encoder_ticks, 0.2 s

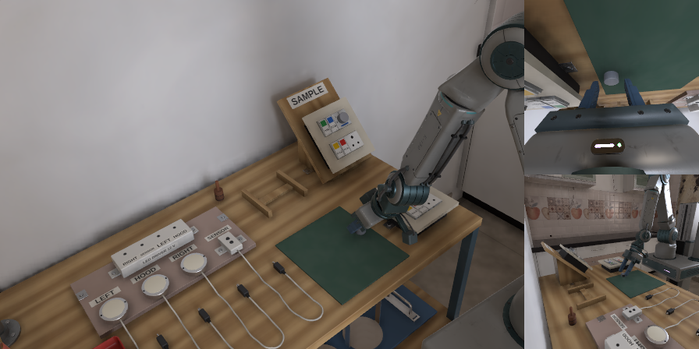R joints -9 20 11 142 -143 18 154, 481 107 31, 56 4 -83, -7 100 0, 46. Torso joints 462. Base. Camera -208 698 886, 71 -35 -61, -51 -86 -9
1949,2278,2168,3658,424,2256,3801,46,462,0,0,2048

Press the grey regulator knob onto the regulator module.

1985,2297,2209,3659,428,2282,3792,46,462,0,0,2048
